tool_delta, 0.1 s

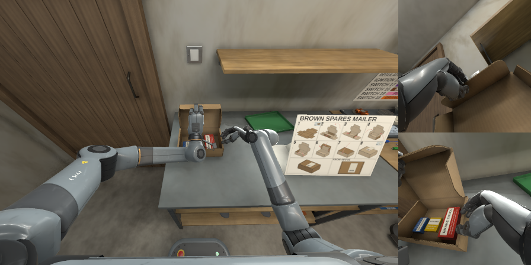R 135 543 470, -76 65 -1, 10 12 99, 30, tips 19 23 124, 26 69 125, 6 69 124, -13 40 66. L -3 396 535, -2 6 100, 0 100 -6, 0, tips 17 -43 121, 24 -57 124, 6 -57 124, -14 -43 57. Base. Head -1 47. Camera 1427, 0 72 69, 100 0 0

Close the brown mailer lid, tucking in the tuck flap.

R485501513503498503501t494502499i500503501m500502502r500500500 L503502501488500500500t500498499i500501500m500501500r500500500 B500500500 E500500
